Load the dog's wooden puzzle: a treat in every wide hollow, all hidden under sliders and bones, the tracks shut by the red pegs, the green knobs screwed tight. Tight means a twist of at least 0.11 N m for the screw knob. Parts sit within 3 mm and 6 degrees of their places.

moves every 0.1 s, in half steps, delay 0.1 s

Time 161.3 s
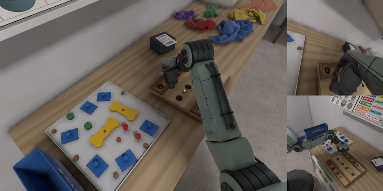C552 R525622368499600499483501598003t522539629i524570630m508552583r487550574e555598262

R521500547502536499500
R519502544501536498500
R521502545501536498500
R521502547502536499500
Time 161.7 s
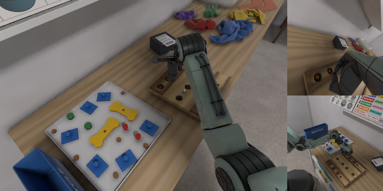C552 R529622378499600499510501599003t522539629i524570630m508552583r487550574e553594269

R521504547502534499500t501503499i500498500
R521504545501534498500
R521506545501536498500
R521510547501536498500
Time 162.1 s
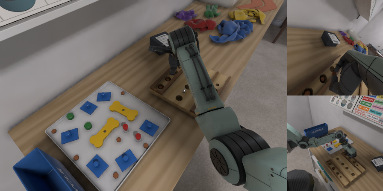C552 R534623388499600499536501593003t523539629i524570631m508552583r487550574e550588277

R521516547500532500500
R521520545502526501500
R515522531502514499500
R508518517
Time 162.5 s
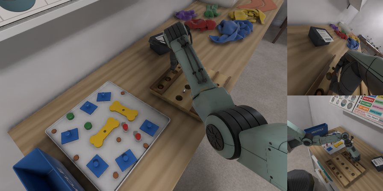C552 R539627398499600499556501583003t523539629i524570631m508552583r487550574e548579287

R503510505
hold
R500502500500500500500
hold
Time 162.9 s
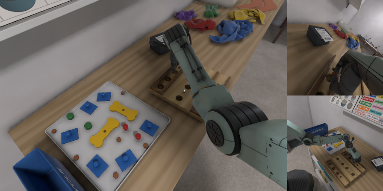C552 R539629399500600500556500583003t523539629i524570631m508552583r487550574e548577289

R500500500
hold
hold
R500512500
R500526500
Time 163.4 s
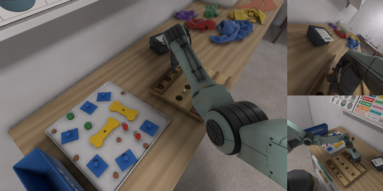C552 R539629399500600500556500583003t523539629i524570631m508552583r487550574e548577289

R502534501
R502532501
R500524500
R500514500
